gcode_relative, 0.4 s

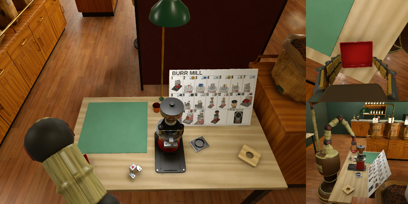R 497 -155 50, -2 -5 -100, -88 47 0, 102. Base. Camera -104 21 1084, 36 -56 -75, -85 -53 -1

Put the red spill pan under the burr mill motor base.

G91 G1 X-76.0 Y-46.0 Z26.5 A0.1 B0.2 C10.8 S90.9
